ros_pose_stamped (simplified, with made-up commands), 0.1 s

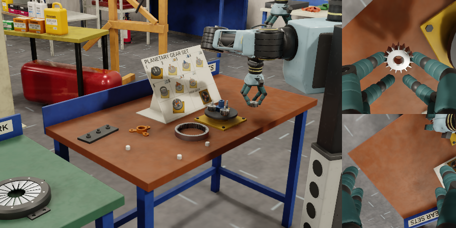R 564 -80 363, 0 0 -100, 0 100 0, 112, tips 19 -66 131, 19 66 131, -19 66 131, -19 -66 131. L 467 71 75, 1 0 -100, 10 100 0, 34, tips 19 24 131, 19 -26 131, -19 -14 128, -19 13 128. Base. Camera -1178 924 723, 89 -25 -37, -27 -96 1
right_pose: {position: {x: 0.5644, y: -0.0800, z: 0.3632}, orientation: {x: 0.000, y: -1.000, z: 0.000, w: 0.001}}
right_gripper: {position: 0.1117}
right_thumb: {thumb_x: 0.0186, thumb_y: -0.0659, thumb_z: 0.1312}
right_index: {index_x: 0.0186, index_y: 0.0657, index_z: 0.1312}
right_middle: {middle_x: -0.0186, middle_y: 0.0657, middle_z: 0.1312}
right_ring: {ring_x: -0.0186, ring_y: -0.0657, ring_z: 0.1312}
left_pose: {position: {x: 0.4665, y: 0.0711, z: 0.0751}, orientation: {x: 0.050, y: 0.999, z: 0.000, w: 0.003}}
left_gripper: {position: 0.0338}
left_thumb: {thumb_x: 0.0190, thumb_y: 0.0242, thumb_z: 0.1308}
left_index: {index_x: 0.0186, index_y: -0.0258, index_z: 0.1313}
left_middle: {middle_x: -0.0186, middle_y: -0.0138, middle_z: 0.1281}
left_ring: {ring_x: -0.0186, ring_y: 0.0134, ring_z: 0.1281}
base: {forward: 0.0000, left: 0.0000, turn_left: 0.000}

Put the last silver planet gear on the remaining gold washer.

right_pose: {position: {x: 0.5644, y: -0.0799, z: 0.3633}, orientation: {x: 0.000, y: -1.000, z: 0.000, w: 0.001}}
left_pose: {position: {x: 0.4693, y: 0.0997, z: 0.1085}, orientation: {x: 0.184, y: 0.983, z: 0.000, w: 0.003}}
left_gripper: {position: 0.0185}
left_thumb: {thumb_x: 0.0190, thumb_y: 0.0132, thumb_z: 0.1278}
left_index: {index_x: 0.0186, index_y: -0.0068, index_z: 0.1253}
left_middle: {middle_x: -0.0186, middle_y: -0.0088, middle_z: 0.1260}
left_ring: {ring_x: -0.0186, ring_y: 0.0084, ring_z: 0.1261}
